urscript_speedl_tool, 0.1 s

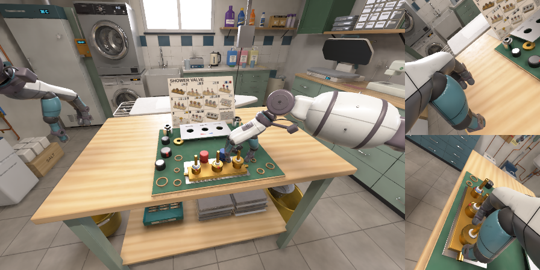R 142 406 449, -1 100 1, -100 -1 -4, 32, tips 21 22 153, 21 94 155, 8 56 98. L -411 244 418, 0 100 1, 0 1 -100, 75, tips 21 -11 154, 30 -105 155, 6 -106 154. Base. Head -10 33. Camera 480, 0 55 84, 100 0 0

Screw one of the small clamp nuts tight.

speedl(in_tool([-0.005, -0.002, 0.013, 0.06, 0.00, -1.00]), a=5) # right
rq_move(196) # right
set_thumb([-0.001, 0.041, 0.010]) # right
set_index([0.011, -0.032, 0.000]) # right
set_middle([-0.005, -0.001, -0.017]) # right
speedl(in_tool([0.000, 0.000, 0.000, 0.00, 0.00, 0.00]), a=5) # left
rq_move(94) # left
set_thumb([0.000, 0.000, 0.000]) # left
set_index([0.000, 0.000, 0.000]) # left
set_middle([0.000, 0.000, 0.000]) # left
set_base([0.000, 0.000, 0.00])
set_head([0.00, 0.00])
